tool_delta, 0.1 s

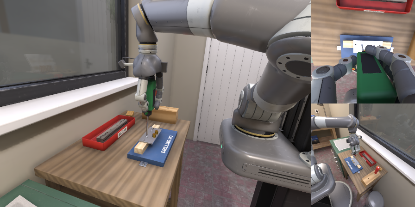R -21 172 545, 2 100 8, 31 -9 95, 36, tips 0 -24 174, 30 13 175, 0 35 178, -30 15 176. Camera 1200, 1 29 96, 100 -5 0

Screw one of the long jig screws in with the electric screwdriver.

R500500506499500500485t500520492i500497499m500481497r500496498
